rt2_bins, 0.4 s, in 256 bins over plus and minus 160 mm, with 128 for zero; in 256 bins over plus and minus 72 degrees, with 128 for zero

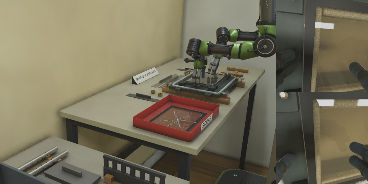R 362 -118 82, 15 25 -96, -10 97 24, 83, tips 0 -51 146, 12 49 147, -12 49 147. L 363 104 85, 0 -24 -97, 1 -97 24, 82, tips 0 51 145, 12 -49 147, -12 -49 147. Base. Camera -204 1729 578, 48 -81 -32, -86 -52 2

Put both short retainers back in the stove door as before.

0 128 127 128 128 128 128 87 128 128 128 128 128 128 128 128 128 128 128 128 128 128 128 86 128 128 128 128 127 128 128 128 128 128 128 128
